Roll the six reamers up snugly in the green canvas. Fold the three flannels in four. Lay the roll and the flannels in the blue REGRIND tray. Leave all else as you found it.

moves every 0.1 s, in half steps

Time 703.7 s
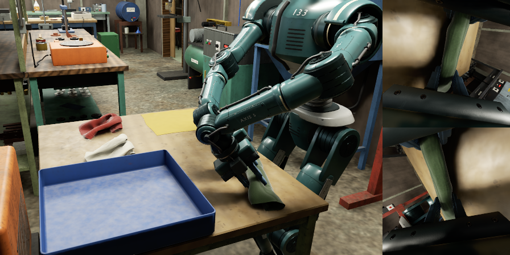C522 R546628481564577505423564496027e529565548 L549628452564577504576436505027e575546434

hold
R500498500500500500500 L500498500
hold
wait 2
R500500500500500500520 L500502500500500500520
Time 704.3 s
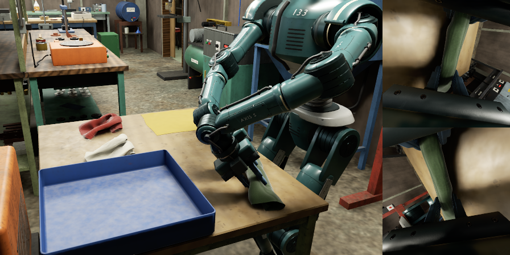C522 R546628481564577505423564496027e529565548 L549627452564577504576436505027e575546434

R500500500499498498500 L499504503
R500500500497498499500 L498506505501498502500
L497504504
R500502500
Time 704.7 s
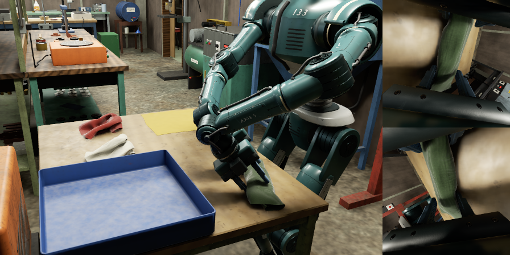C522 R546628480564577504424564495047e529565548 L549628452563577505577436506047e575547434

hold
R499500498
hold
R499498498 L499500503
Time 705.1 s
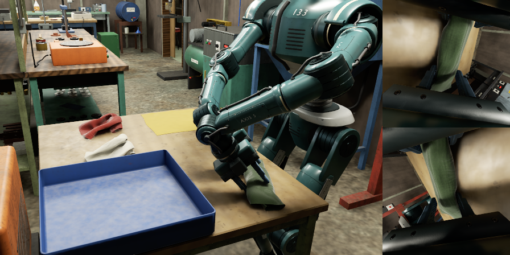C522 R546628480564577504424564495047e529565547 L549628452564577505577436506047e575547434

L499500503503500501500
R498498501
R498498501 L500498500
R497498499
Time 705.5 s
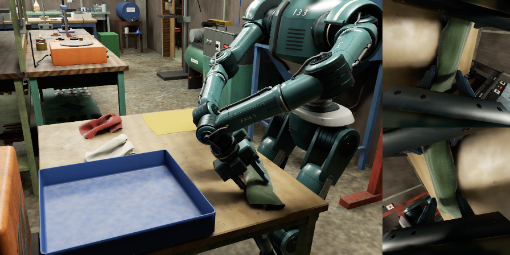C522 R546627480564577504424564495047e529565548 L548628453563577506577437505047e575547434

R499498498
hold
R500498500
hold
hold
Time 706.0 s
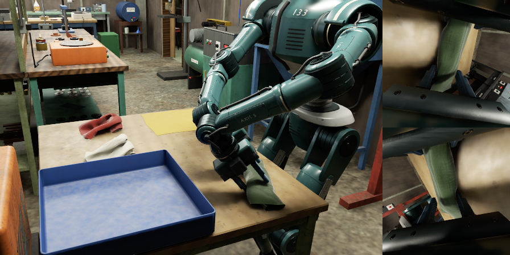C522 R546627480564577504424564495047e529565547 L548628452563577506577437505047e575547434

hold
R498500501 L497498499
R496498500 L496496500
R488494499499500503500 L490490498499500503500
R484490499500500504500 L485486496498500505500
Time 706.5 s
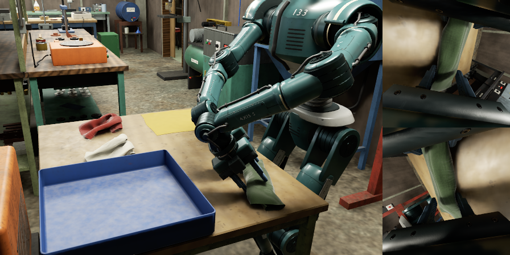C522 R544626480563577504423563495047e529564547 L547626452562578505578438505047e575546434

R479484502500502509500 L479480497499502507500
R476480501501502511500 L477476498500502509500
R475476499501500511500 L475474499498500510500
R477474498500500509500e481476503 L477474498499500512500
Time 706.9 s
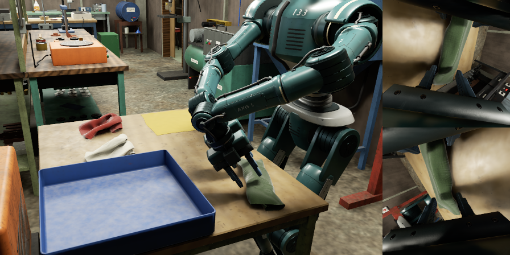C522 R540622480558581504419558495047e525562549 L542622452558582504581442505047e575543434

R477474498499500512500 L476474496499500512500
R475474499499500512500 L477474498499500512500
R479472499498500514500 L479472499500500513500
R484472499499500516500 L486472498499500516500
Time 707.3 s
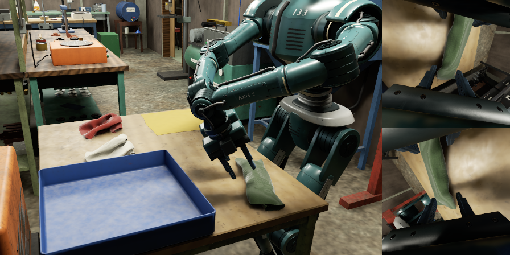C522 R534616480549587503413549495047e521557550 L537616451549587504587451505047e576540432

R493470499498500519500 L493470499498500519500
R497470499500500522500 L497468499498500523500
R503468501499500525500 L500468500499500525500e546474475
R503468501499500525500 L502470499499500525500e546474477
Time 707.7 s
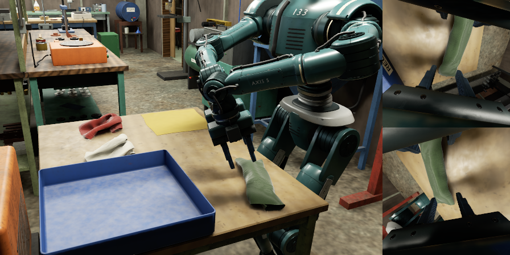C522 R534610479536593502407536495047e517552553 L537610451535594503593465506047e584535428

R503468501499500525500 L504470498499500525500e547478478
R503470501498500523500 L504470500500500522500
R502474499499500521500 L503472501499500521500
R500478500499500516500 L501478502500500518500
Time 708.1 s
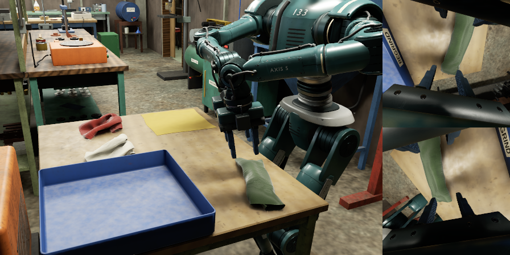C522 R534603480519598501402519495047e514546553 L537604451519598502598481506047e594531424

R502486499499498512500 L500486500499500512500
R500492500 L501494497500500504500
R500498500501500502500
hold
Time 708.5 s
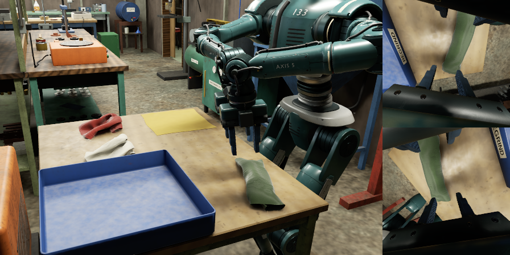C522 R534601480514599501401514494047e514544553 L537602451513599501599487506047e597530423

hold
hold
R499500503500500500487 L499500503500500500487
R497500508 L497500508
R492500520498498501500 L495500516501498502500
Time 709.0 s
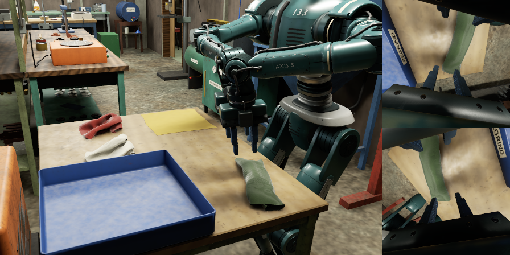C522 R534601480514599501401514494043e514544553 L537602451513599501599487506037e597530423

R486500534498496501500 L489500528502496504500
R477498552497496504500e463496550 L483498542502494504500
R470498569497494504500e455490565 L477496556501494506500
R463498581497492504500 L472496568501494506500
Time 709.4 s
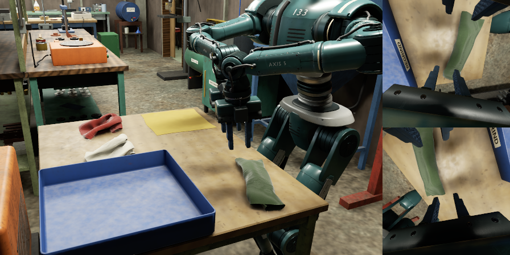C522 R530601491511599499401511491034e506544563 L534601460510599503599490510034e592531424

R460498590496492506500 L471496575503494505500e454496519
R459496592496492506500 L470496578504492507500e450498521
R460498594496492506500 L470496578504492507500e451498527
R460498594497492504500 L471496575504492507500
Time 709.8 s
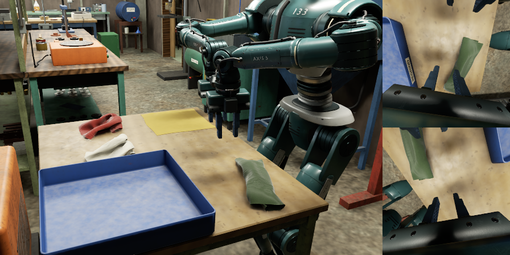C522 R522600507507600497401507485034e497542584 L528601474506600504599494515034e581531429

R460498594497492504500 L471496575502492508500
R457498593496492506500 L470496578504492507500
R459500592496494506500 L471498580503492505500
R460502594499494503500 L472500579503492505500e446502540
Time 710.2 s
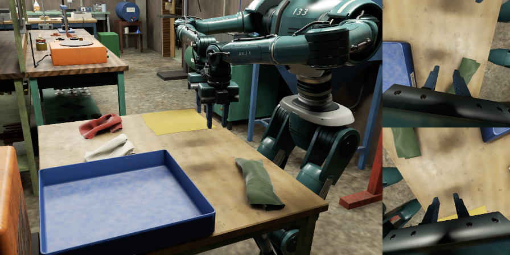C522 R512600530503600493402501479034e495541606 L520600492500600506598498521034e570532436

R461504596498494501500 L473504581503494505500e446498545
R463504595498494501500 L474504582504494503500
R464506597497494499500 L476506586503494501500
R464510597499494498500 L476508586503496501500
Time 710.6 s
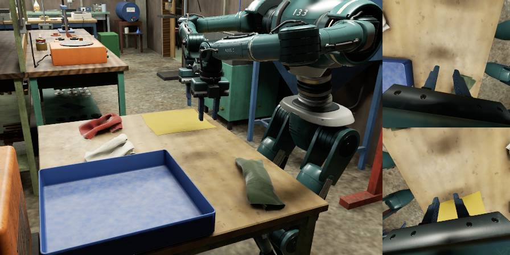C522 R505601548502600492403500475034e499540630 L515600508498600508597500525034e558532447

R464510597499496498500 L476508586504496503500
R463508595497496499500e548486588 L476508586504494503500
R463508595497494499500e552484581 L476508586503494501500
R464510597e554488571 L476508586503496501500
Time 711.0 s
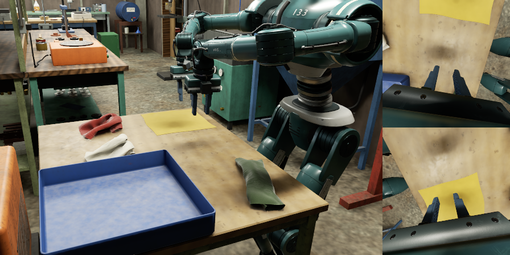C522 R496603571503599490404500471034e509538649 L509603528497600509596500529034e549535461

R464510597499496498500 L476508586503496501500
R464510597497494499500 L478510585503494501500
R464510597 L478510585503494501500
R463510595498496501500 L476508586504496503500e480504580
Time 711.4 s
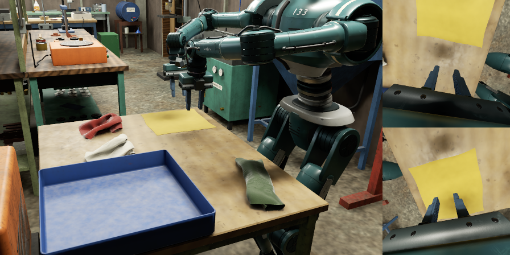C522 R487605592504599488405500468034e521536662 L503605546497599511594500533034e542538477

R464508594497494499500 L477508583504496503500
R467508586 L479506578503496501500
R470506578500496500500 L481506570503496501500
R477506561500496500500 L485506555503496501500
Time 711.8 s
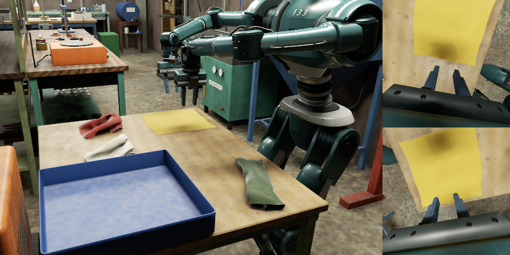C522 R480607610505599487407500464034e529535668 L498606563496599512593500536034e540540494

R484504544 L489504537
R490502525 L495502521
R495502512500500500500 L496500511
hold
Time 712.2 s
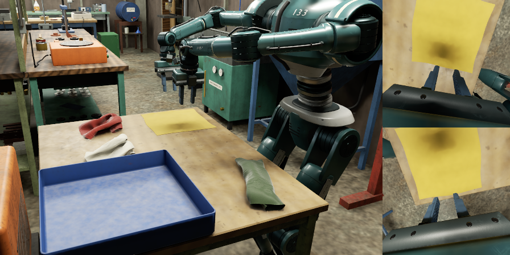C522 R478607617505599487407500463034e531534669 L497607569495599513593500537034e540541500

hold
hold
R500502500 L500502500
R500506500 L500506500
R500518500 L500518500
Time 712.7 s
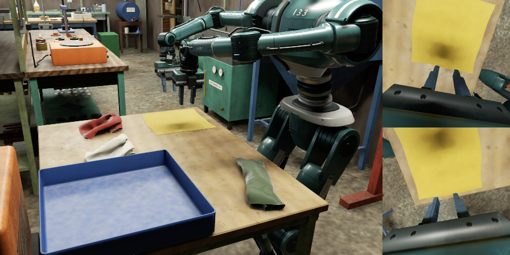C522 R478608617505599487407500463034e531534669 L497608569495599513593500537034e540541500

R497528499 L499530498500498500500
R497540499500498500500 L497542499
R497546499 L497548499
R498550501 L497550499
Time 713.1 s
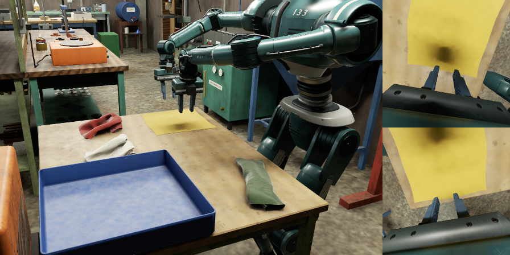C522 R477616617506599487407500462034e529536668 L496616568495599513593500537034e541546502

R496550502 L499550498
R497550499 L499552498e507522510
R496546500 L497550499
R498542501e486506489 L497542499
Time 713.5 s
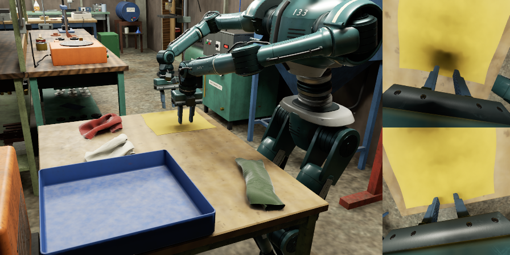C522 R476627617506599487407500463034e526539665 L496628568495599513593500537034e542552504

R498534501 L500534500
R497520499 L499522498501498502500
R500510500 L499512498
R500504500
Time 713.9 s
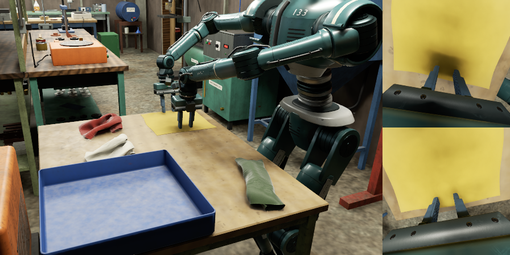C522 R476631617505599487407500463034e524540664 L496632568494599513592500538034e543555505

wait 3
R500500500 L500500500
R500502500 L500502500
R500506500 L501504502
R502506499 L499506503
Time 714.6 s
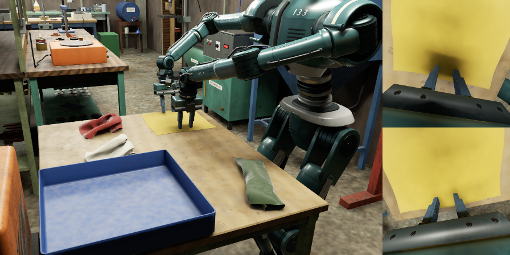C522 R476632617505599487407500463034e524540664 L496632568494599513592500538034e543555506

R502506499 L498506501
L500506500
L500504500
hold
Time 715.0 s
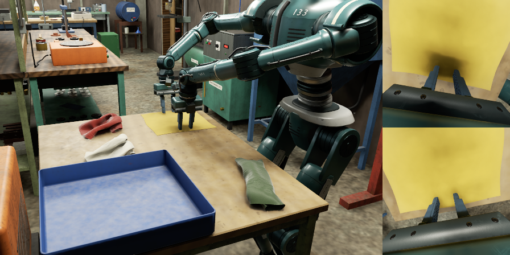C522 R476632617505599487407500463034e524540664 L496633568494599513592500538034e544556506

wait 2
L500504500
hold
L498506501
R502508499
hold
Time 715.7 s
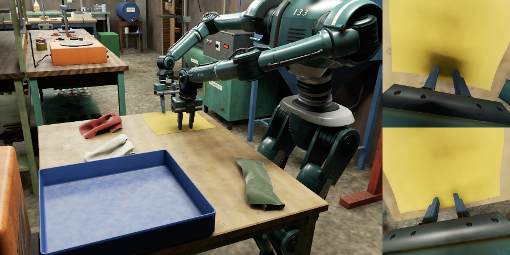C522 R476632617505599487407499463034e524540664 L496633568494599513592500538034e544556506

hold
R502506499502498499497 L500506500500500500497
hold
R500506500499500498497
L498504501500500500497
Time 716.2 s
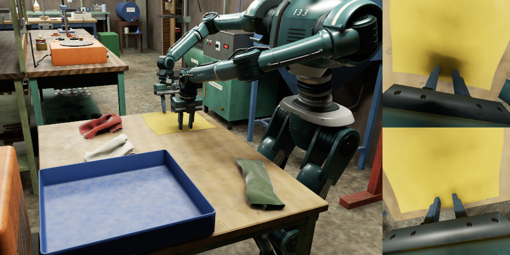C522 R476632617504599488407499462029e524540664 L496633568494599513592500538032e544556506

R502508499499500498497
L500506500500500500497
R503506501501500497497
L499506498500500500497
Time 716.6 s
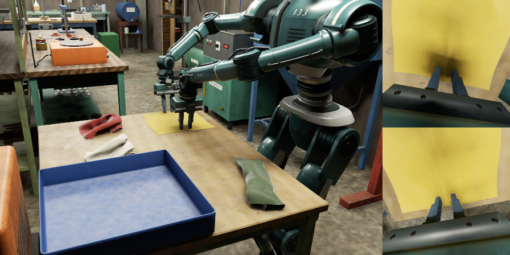C522 R476632617505599487407500462023e524540664 L496633568494599513592500538026e544556506

R501508502500500500497
L499506498500500500497
R501508502501500497497
R501508502501500497500 L500506500499500498497
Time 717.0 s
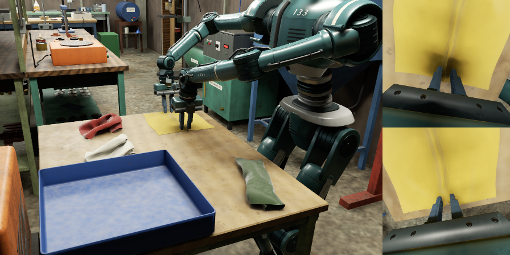C522 R476632617504599487407499463018e524540664 L496633568494599513593501538021e544556506

R501506502500500500497
L500506500500500500497
R503508501501500497497 L500506500500500500500
L500506500500500500497
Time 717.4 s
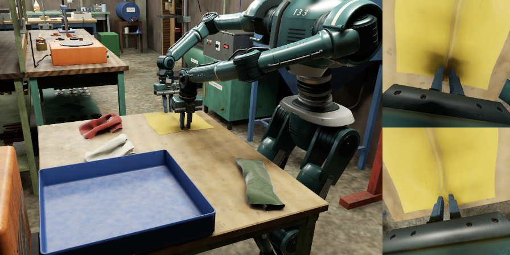C522 R476632617505599487407500463013e524540664 L496633568494599513593501538016e544557506

R501508502500500500497
L500508500499500498497
R503506501499498498497
R503506501501498497500 L500506500500500500497
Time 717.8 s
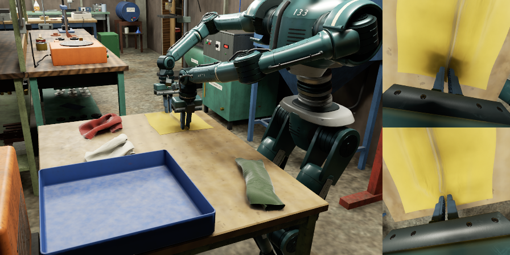C522 R476632616504599487407499463007e524540664 L495633568494599513592500538010e544558507

R501508502501500497497 L500506500500500500500
L501506497500500500497
hold
R501506502500500500500
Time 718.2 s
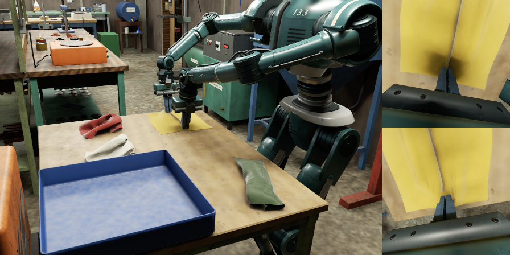C522 R476632616505599487407500462002e524540663 L496633568494599513593501538003e544558506

L499508498
R501508502500500500507
L499506498499500498507
hold
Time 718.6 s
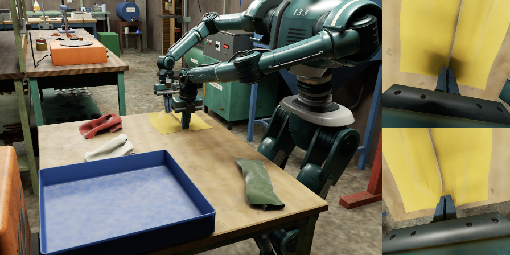C522 R476632616505599487407499462003e524540664 L496633568494599513593501538003e544558506

hold
R501506502 L499508498
hold
L499506498
R501508502
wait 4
L499508498
R501506502
L499506498
R501508502
hold
hold
hold
R501506502502500499490 L499504498500500500490
R501502502 L499500498
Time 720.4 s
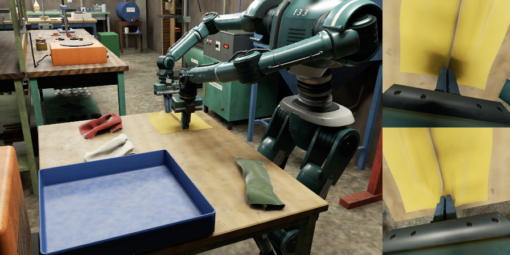C522 R476632616505599487407499462002e524540664 L496633568494599513593501538003e544558506

R501490502 L499488498
R501474502 L499474498
R498456501 L502456499
R498444501 L502444499
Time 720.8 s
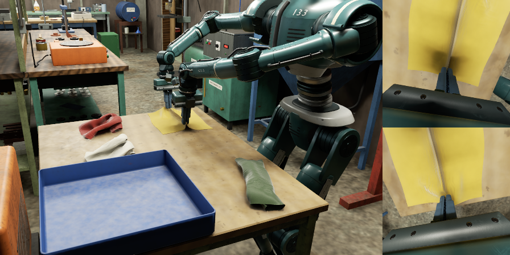C522 R476625617505599487407500462002e525539665 L496626568494599513593501538002e543556504

R500438500499500498500 L500438500499500498500
R500436500 L499436498
R499436498 L499436498
R499438498502502499500 L499438498
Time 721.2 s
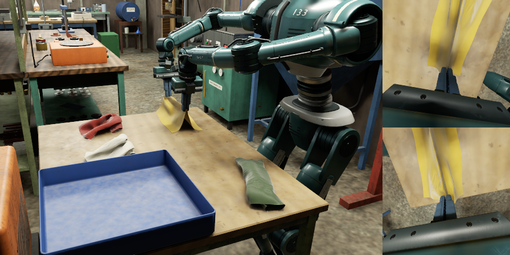C522 R476613617505599487407500462002e529536668 L495614568495599513593500538002e541549501

R501444493502504499500 L496444493500504500500
R506454486502508499500 L494454483500508500500
R511466472500512500500 L487468471499514498500
R514480462500518500500 L483478462499518498500
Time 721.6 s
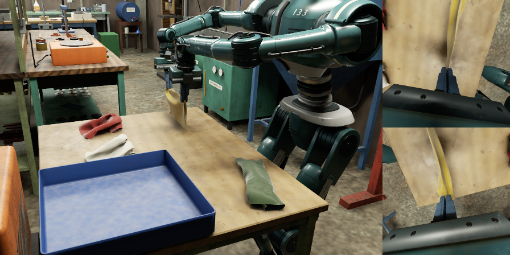C522 R478602612504599487405500469002e530534669 L494603564496599513595500531002e540544498

R517488453500522500500 L480488452500520500500
R519494448500524500500 L478494446500524500500
R521496445500524500500 L477496445500526500500
R522496446500524500500 L477496445500524500500
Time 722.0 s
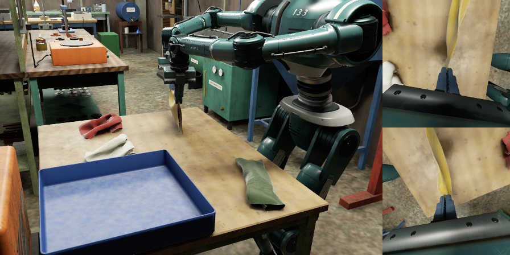C522 R481601603502599487401500484002e527535667 L490602554498599514599500516002e540543491

R520496447500524500500 L478496446500524500500
R520496447500524500500 L478496446500524500500
R520496447500524500500e475500481 L477496445500524500500
R520496447500526500500e473500478 L477496445498524501500
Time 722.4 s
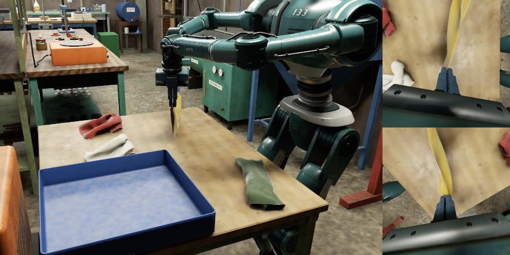C522 R487600590500599487400500504002e522536663 L484601540501599514600500496002e541543486

R521494445500526500500e473504478 L478496446498526501500
R522496446500524500500e472506476 L478496446499524498500
R520498447500524500500e470506471 L477498445499524498500
R519498448500524500500e468502467 L479500445500524500500
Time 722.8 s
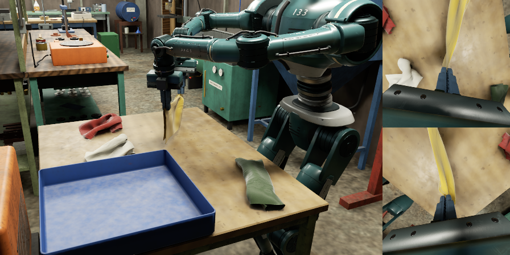C522 R491599580498599487402500520002e516537657 L480600530503599513598499480002e541542483

R519502448500522500500e469508464 L481502449500522500500
R517504449500520500500e470508466 L482504455500520500500
R515508459500516500500 L487506464500516500500
R509506469500512500500 L491506473498512501500
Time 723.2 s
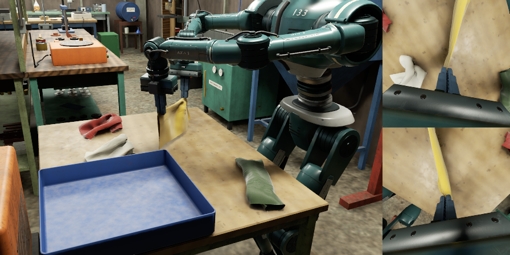C522 R495600569496599488406500535002e510538649 L477601520505599513594499465002e542542482

R506504481 L495504485
R503502492 L496504493500502500500
R501502497500502500500 L499502498500502500500
R500500500
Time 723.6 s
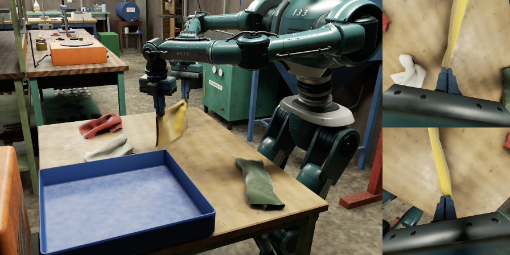C522 R495601567496599487407501537002e508539647 L476602519505599512593500463002e542542483

R500500500500500500500
hold
hold
hold
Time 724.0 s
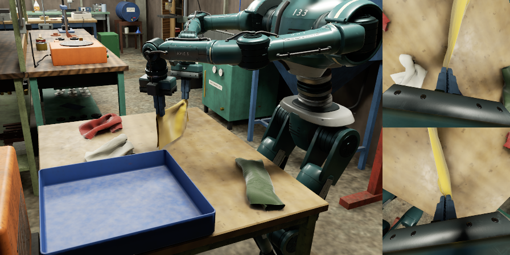C522 R495601567496599487407501537002e508539647 L476602519505599512593500463002e542542482

hold
hold
hold
hold
